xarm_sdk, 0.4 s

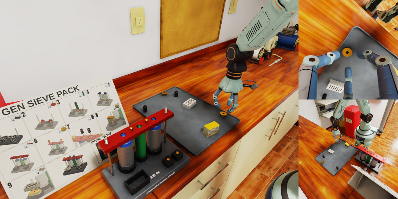R 379 -183 66, 0 0 -100, -1 100 0, 43, tips 0 -30 147, 25 15 147, -25 15 147. Base. Camera 98 545 570, 62 -56 -55, -68 -73 -2
arm.set_servo_cartesian([379.4, -182.7, 66.0, -180.0, 0.1, -179.7])
arm.set_gripper_position(258)
arm.move_thumb(0.0, -29.8, 146.6)
arm.move_index(25.5, 14.7, 146.7)
arm.move_middle(-25.5, 14.6, 146.9)
base.move(0.0, 0.0, 0.0)

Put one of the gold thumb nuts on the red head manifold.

arm.set_servo_cartesian([383.1, -182.9, 36.7, -180.0, 0.1, -179.7])
arm.set_gripper_position(261)
arm.move_thumb(0.0, -30.0, 146.7)
arm.move_index(25.8, 14.9, 146.8)
arm.move_middle(-25.7, 14.8, 147.0)
base.move(-0.2, -0.1, 0.0)
